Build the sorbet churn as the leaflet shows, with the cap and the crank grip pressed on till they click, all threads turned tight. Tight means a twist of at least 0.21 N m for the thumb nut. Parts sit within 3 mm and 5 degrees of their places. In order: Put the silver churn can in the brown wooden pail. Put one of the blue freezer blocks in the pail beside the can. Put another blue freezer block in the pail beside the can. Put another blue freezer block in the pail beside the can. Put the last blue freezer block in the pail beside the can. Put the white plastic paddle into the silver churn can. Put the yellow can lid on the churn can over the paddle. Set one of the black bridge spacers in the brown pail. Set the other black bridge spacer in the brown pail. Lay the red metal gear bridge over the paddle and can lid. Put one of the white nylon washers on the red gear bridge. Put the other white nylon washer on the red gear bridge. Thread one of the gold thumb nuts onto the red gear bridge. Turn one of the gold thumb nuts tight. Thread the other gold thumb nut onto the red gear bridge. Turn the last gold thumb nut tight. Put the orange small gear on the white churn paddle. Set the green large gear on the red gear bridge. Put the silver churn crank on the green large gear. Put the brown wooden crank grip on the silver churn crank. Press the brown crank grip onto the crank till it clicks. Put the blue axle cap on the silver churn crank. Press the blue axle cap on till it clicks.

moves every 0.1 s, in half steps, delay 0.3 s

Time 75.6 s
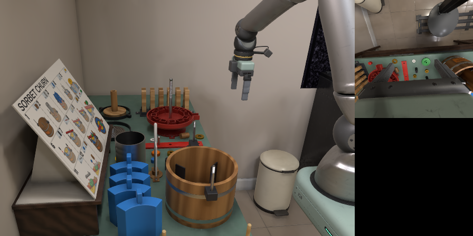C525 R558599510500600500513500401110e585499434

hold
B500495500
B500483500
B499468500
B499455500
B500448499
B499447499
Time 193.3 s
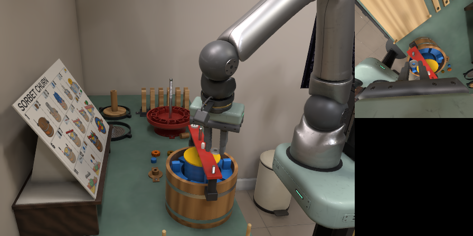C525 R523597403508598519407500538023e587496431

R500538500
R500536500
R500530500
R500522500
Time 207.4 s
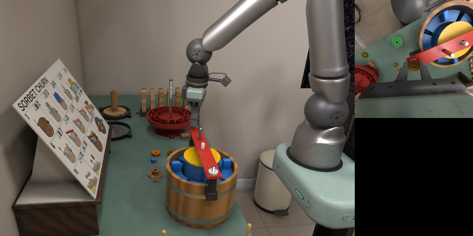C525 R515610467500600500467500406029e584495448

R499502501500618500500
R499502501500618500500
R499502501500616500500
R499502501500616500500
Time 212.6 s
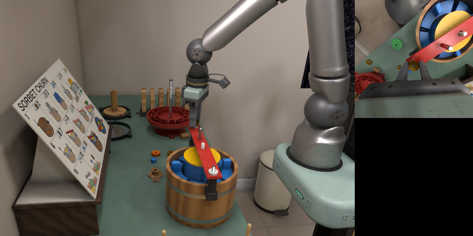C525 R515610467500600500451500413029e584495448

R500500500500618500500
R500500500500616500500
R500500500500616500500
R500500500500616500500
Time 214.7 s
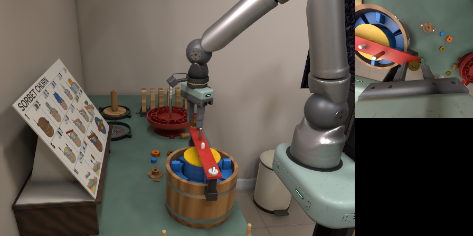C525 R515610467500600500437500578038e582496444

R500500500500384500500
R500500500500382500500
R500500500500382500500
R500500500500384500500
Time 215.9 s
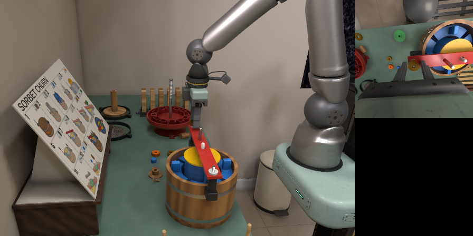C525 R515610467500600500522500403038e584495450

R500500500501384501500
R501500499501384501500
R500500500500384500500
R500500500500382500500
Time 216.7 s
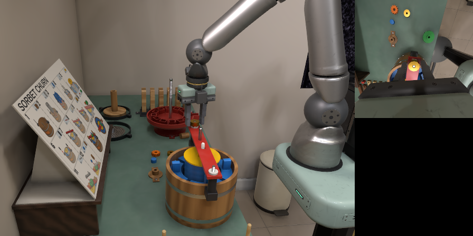C525 R515610467500600500591500542038e584495453

R500500500500616500500
R500500500500616500500
R500500500500618500500
R500500500500618500500
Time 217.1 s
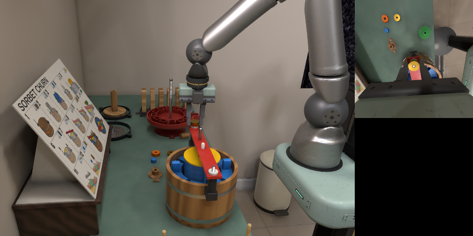C525 R515610467500600500600500492029e584495452

R500500500500616500500
R500500500500616500500
R500500500500618500500
R500500500500618500500e497502486
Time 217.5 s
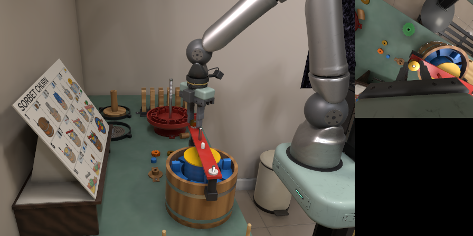C525 R515610467500600500556500417029e584495451

R500500500500616500500
R500500500500616500500
R500500500500618500500
R500500500500616500500
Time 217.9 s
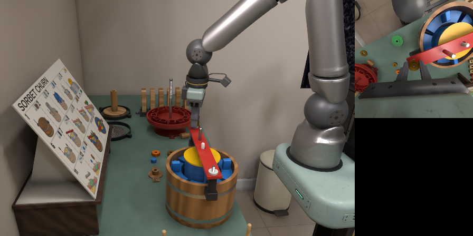C525 R515610467500600500470500405029e584495449

R500500500500616500500
R500500500500618500500
R500500500500618500500
R500500500499616501500
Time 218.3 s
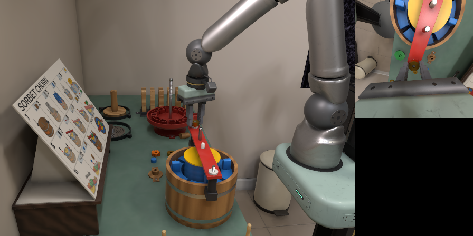C525 R515610467500600500407500464029e583495447

R500500500500616500500
R500500500500616500500
R500500500500618500500
R500500500500618500500
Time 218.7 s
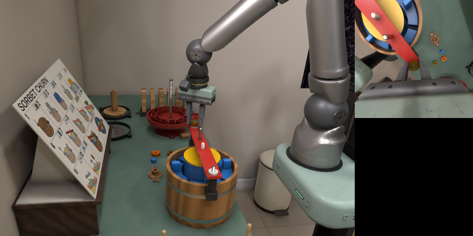C525 R515610467500600500414500551029e583496445

R500500500500608500500
R500500500500566500500
R500500500500522500500
R500500500500504500500
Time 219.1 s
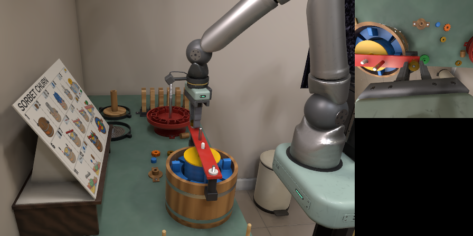C525 R515610467500600500485500599029e582496443

hold
R500500500500492500510
R500500500500450500509
R500500500500406500500
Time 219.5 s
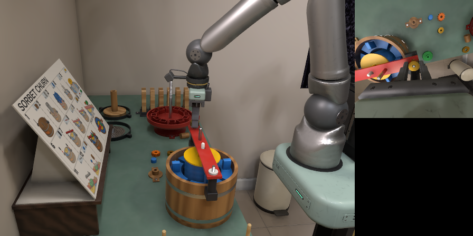C525 R515610467500600500505500600029e582496442

R500500500500388500500
R500500500500384500500
R500500500500382500500
R500500500500384500500
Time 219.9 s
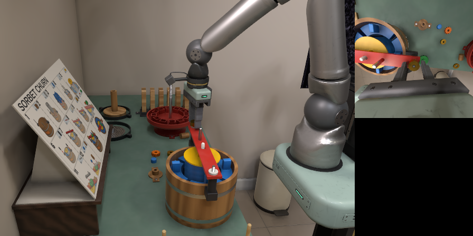C525 R515611467500600500458500591038e582496443

R500500500500384500500
R500500500500382500500
R499500501500384500500
R499500501500384500500
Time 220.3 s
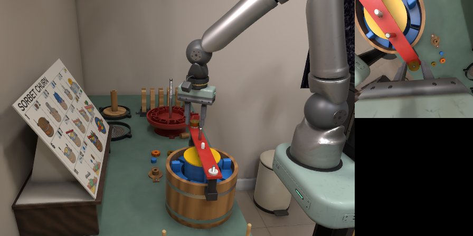C525 R515611467500600500403500523038e583496445

R500500500500384500500
R501500499500384500500
R500500500500382500500
R500500500500382500500
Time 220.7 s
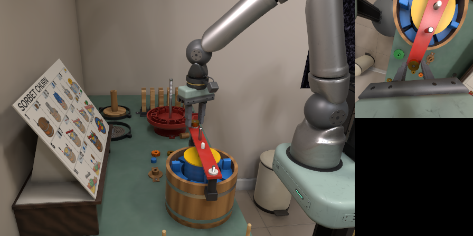C525 R515611467500600500421500438038e583495447

R500500500500384500500
R500500500500384500500
R500500500500384500500
R500500500500384500500
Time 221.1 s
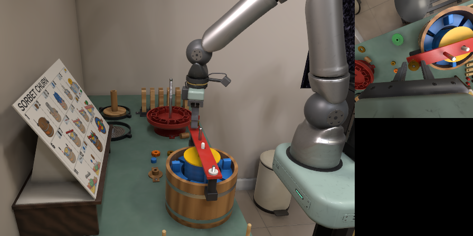C525 R515611467500600500500500400038e584495449

R500500500500384500500
R500500500501384501500
R500500500501382501500
R500498500500382500500
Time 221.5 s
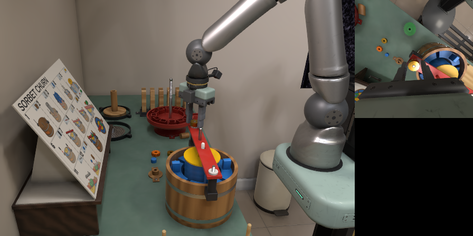C525 R515611466500600500578500437038e584495451

R500500500500384500500
R500500500500400500462
R500500500500484500500
R500500500500572500500
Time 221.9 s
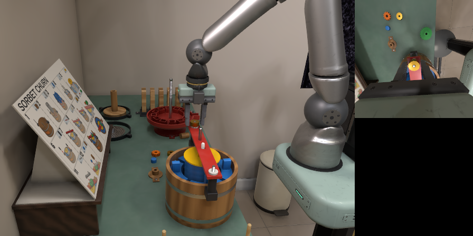C525 R515610467500600500598500522038e584495452

R500500500500610500500
R500500500500618500500
R500500500500618500500
R500500500500616500500
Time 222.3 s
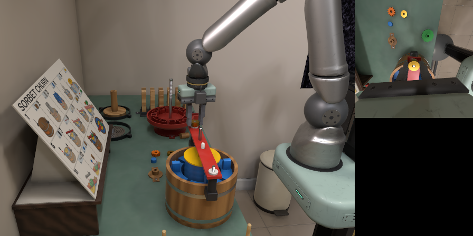C525 R515610467500600500599500514029e584495452

R500500500500616500500
R500500500500616500500
R500500500500618500500
R500500500500618500500
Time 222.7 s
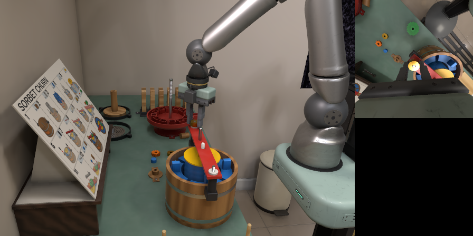C525 R515611467500600500573500431029e584495451

R500500500500616500500
R500500500500616500500
R500500500500618500500e497500486
R500500500500618500500
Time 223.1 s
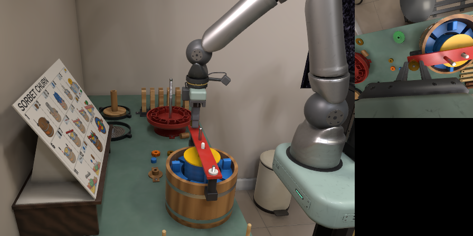C525 R515611467500600500492500400029e584495450

R500500500500616500500
R500500500500616500500
R500500500500616500500
R500500500500616500500
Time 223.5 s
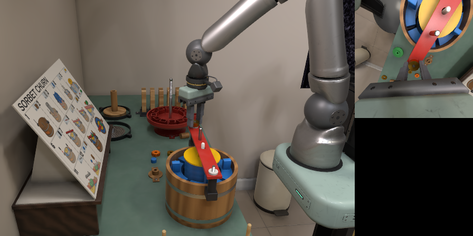C525 R515611467500600500417500445029e583495447

R500500500500618500500
R500500500500618500500
R500500500500616500500
R500500500500616500500
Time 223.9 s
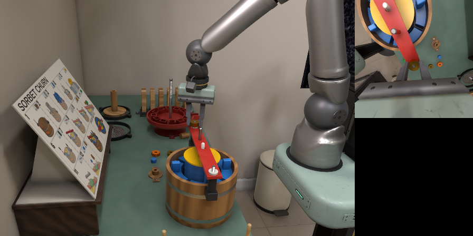C525 R515611467500600500405500531029e583496445

R500500500500618500500
R500500500500608500500
R500500500500566500500
R500500500500524500500
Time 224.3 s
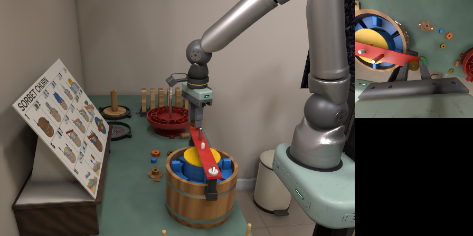C525 R515611467500600500465500594028e582496443

hold
hold
R500500500500450500510
R500500500500400500509
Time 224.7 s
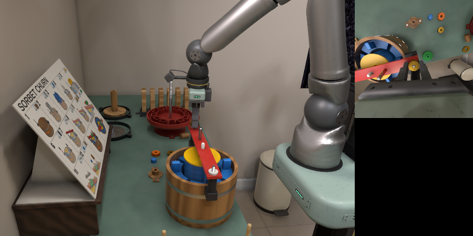C525 R515611467500600500506500600028e582496441

R500500500500384500500
R500500500500382500500
R500500500500382500500
R500500500500384500500
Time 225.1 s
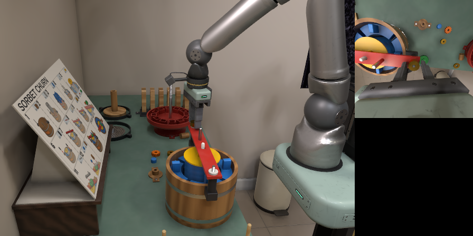C525 R515611467500600500458500591037e582496443

R500500500500384500500
R500500500500384500500
R500500500500384500500
R500500500500384500500
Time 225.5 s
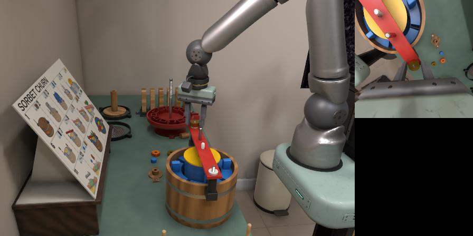C525 R515611467500600500403500523037e583496445

R500500500500382500500
R500500500500382500500
R500500500500384500500
R500500500500384500500
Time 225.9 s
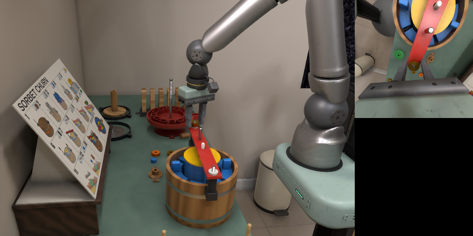C525 R515611467500600500421500439037e583495447

R500500500500382500500
R500500500500382500500
R500500500500384500500
R500500500500384500500
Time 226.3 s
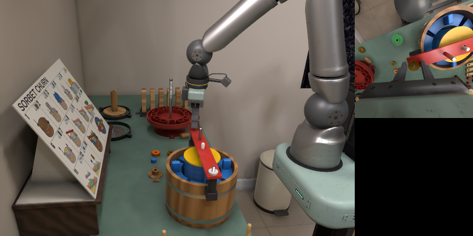C525 R515611467500600500499500400037e584495449

R500500500500384500500
R500500500501384501500
R500500500501384501500
R500500500500382500500
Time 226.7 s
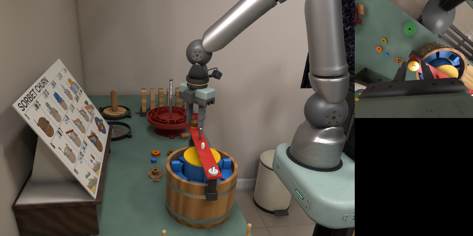C525 R515611466500600499578500437037e584495451

R499500501500382500500
R500500500500400500462
R500500500500480500500
R500500500500568500500
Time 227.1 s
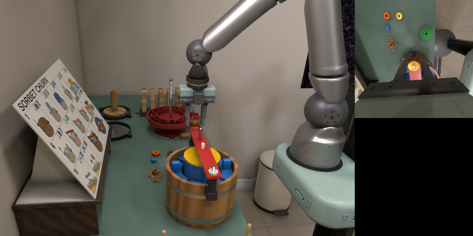C525 R515611467500600500598500522037e584495452

R500500500500606500500
R500500500500610500500
R500500500500610500500
R500500500500612500500
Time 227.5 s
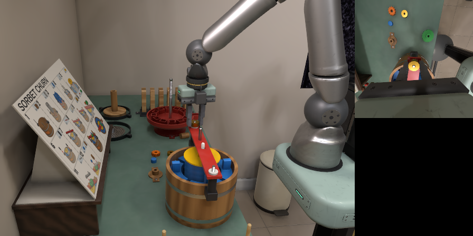C525 R515611467500600500599500516028e584495453

R500500500500612500500
R500500500500612500500
R500500500500612500500
R500500500500610500500
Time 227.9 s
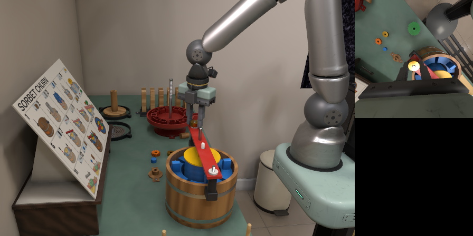C525 R515611467500600500577500436028e584495451

R500500500500610500500
R500500500500610500500
R500500500500612500500
R500500500500612500500
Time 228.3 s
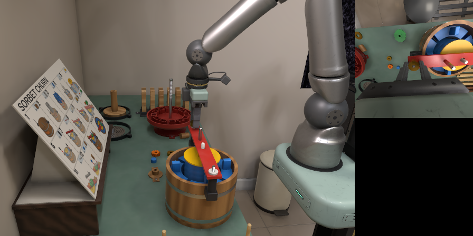C525 R515611467500600500503500400028e584495450

R500500500500612500500e497502486
R500500500500610500500
R500500500500610500500
R500500500499612501500
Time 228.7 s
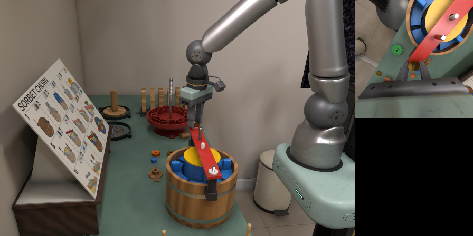C525 R515611467500600500426500432028e583495448

R500500500499612501500
R500500500500610500500
R500500500500610500500
R500500500500612500500
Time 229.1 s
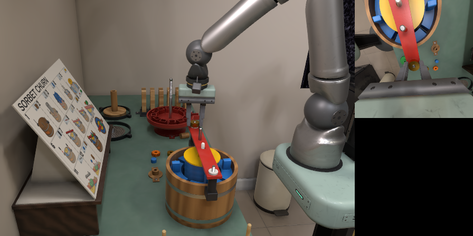C525 R515611467500600500401500511028e583496446

R500500500500612500500
R500500500500606500500
R500500500500566500500
R500500500500522500500
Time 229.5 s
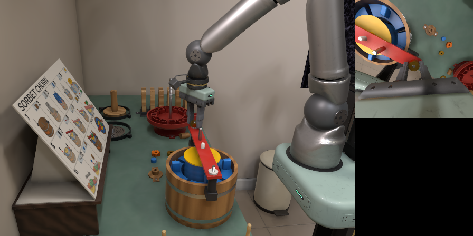C525 R515611467500600500442500582030e582496444

hold
hold
R500500500500504500519
hold
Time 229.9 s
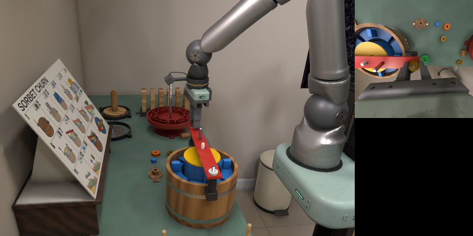C525 R515611467500600500478500597028e582496442

hold
hold
hold
hold
R500478500
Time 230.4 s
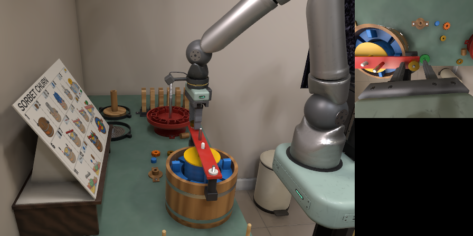C525 R515611467500600500479500598047e582496442

R500456500500496500500
R500444503500480500500
R497444509500462500500
R492458517500448500500
R487478527500440500500
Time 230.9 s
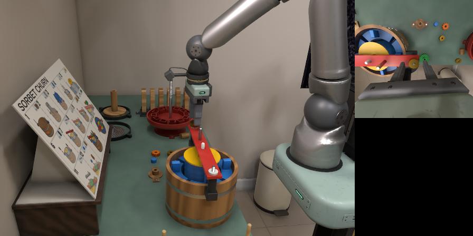C525 R515606467500600500478500598047e585495444

R485498530500438500500
R485508530500440500500
R483518531500440500500
R482526533500438500500
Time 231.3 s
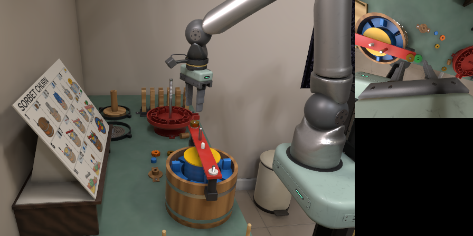C525 R513597470500600500444500583047e589494446

R482534538500438500500
R480540543500438500500
R476546544500438500500
R478550545501438501500
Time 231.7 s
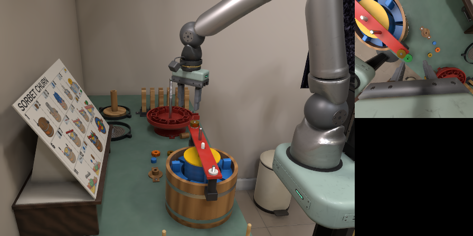C525 R510601477500600500412500548047e581496446

R479552544501438501500
R480552543500440500500
R480554540500440500500
R480552537501438501500
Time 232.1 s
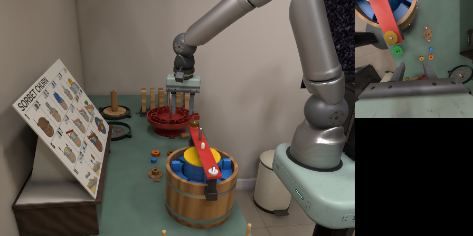C525 R505611487500600500400500503047e569501449

R485550533500438500500
R485552530500438500500
R486566531500438500500
R486576531501440501500
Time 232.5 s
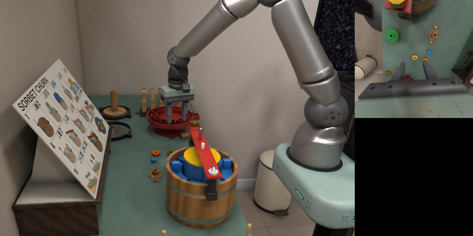C525 R500623496500600500410500457047e559507456

R487578524501442501500
R493570513500448500500
R497556506500468500500
R499540501
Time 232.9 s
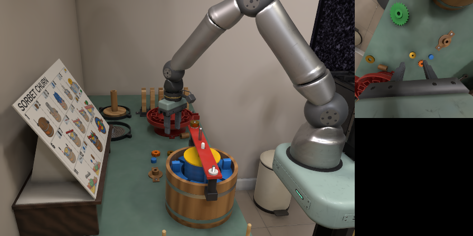C525 R497637503500600500439500420047e550514466

R500520500500498500500
hold
R500500500
hold
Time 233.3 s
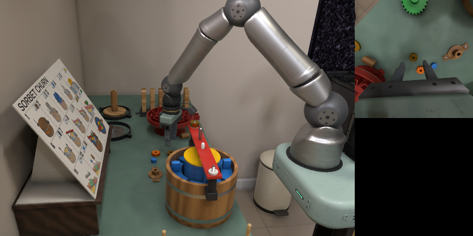C525 R496650505500600500462500408047e544521473

R500502500
R501516501
R501532501
R501544501
R503546500
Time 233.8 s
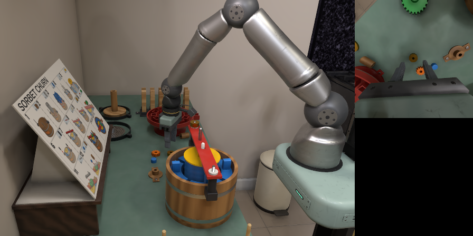C525 R496651505500600500462500408047e544522473

R500538500
R500526500
R501514501
hold
